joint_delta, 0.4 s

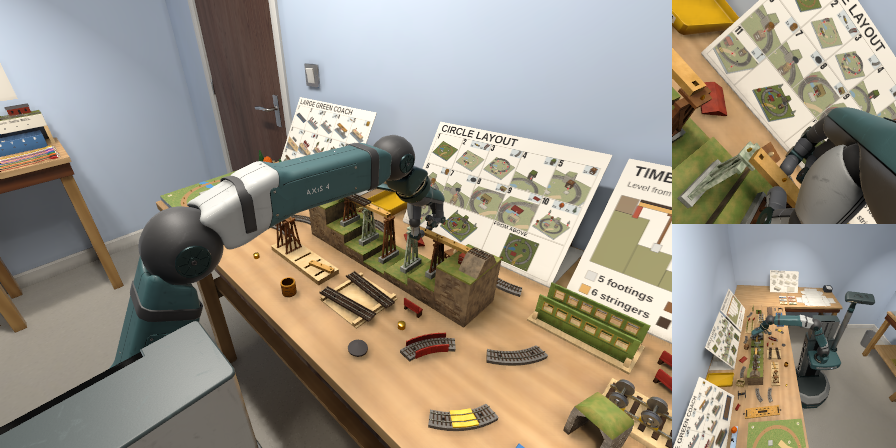R joints 95 20 73 50 -10, 10 -617 129, -10 0 -99, 4 -100 0, 8, tips 18 29 107, 19 60 108, 7 43 74. Torso joints 386. Base. Camera -384 -57 562, 67 -54 -51, -65 -76 -7

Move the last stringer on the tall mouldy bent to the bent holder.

R500500500500500496t500503500i500495498m500500500 B500500500
